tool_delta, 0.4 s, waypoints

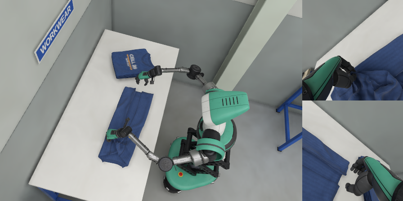R 127 1660 1174, 0 100 0, -97 0 25, 41, tips 15 19 124, 21 75 125, 4 74 125, -12 75 122, -28 77 109. L -74 1736 733, 0 100 0, 97 0 -23, 0, tips 17 -46 121, 20 -60 126, 4 -54 124, -13 -51 122, -28 -53 109. Base. Camera 2623, 10 85 52, 99 -12 0

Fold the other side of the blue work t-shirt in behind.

R500500500501500500501t500501500i500500500m500500500r500499500l500500500 L497516463500500500500t502479489i499520492m500505498r500499500l500500500 B500500500
